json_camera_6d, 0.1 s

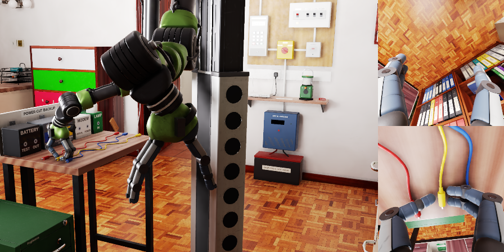R -509 134 1629, 2 98 19, 89 7 -45, 19, tips 0 -18 128, 12 18 130, -12 18 130. L -29 109 734, -1 98 20, 93 -7 37, 126, tips 0 75 145, 12 -74 147, -12 -74 147. Base. Camera 1261, 1 -98 -20
{"right": {"position": [-0.509, 0.134, 1.629], "rotation": [0.452, -0.179, 0.874, 0.892, 0.070, -0.447], "gripper": 0.019, "thumb": [0.000, -0.018, 0.128], "index": [0.012, 0.018, 0.130], "middle": [-0.012, 0.018, 0.130]}, "left": {"position": [-0.029, 0.109, 0.734], "rotation": [-0.372, -0.191, 0.908, 0.928, -0.069, 0.366], "gripper": 0.126, "thumb": [0.000, 0.075, 0.145], "index": [0.012, -0.074, 0.147], "middle": [-0.012, -0.074, 0.147]}, "base": [0.000, 0.000, 0.000]}

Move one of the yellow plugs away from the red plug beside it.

{"right": {"position": [-0.507, 0.137, 1.630], "rotation": [0.453, -0.180, 0.873, 0.891, 0.063, -0.449], "gripper": 0.014, "thumb": [0.000, -0.016, 0.130], "index": [0.012, 0.014, 0.131], "middle": [-0.012, 0.014, 0.131]}, "left": {"position": [-0.029, 0.109, 0.734], "rotation": [-0.372, -0.191, 0.908, 0.928, -0.069, 0.365], "gripper": 0.126, "thumb": [0.000, 0.075, 0.145], "index": [0.012, -0.074, 0.147], "middle": [-0.012, -0.074, 0.147]}, "base": [0.000, 0.000, 0.000]}
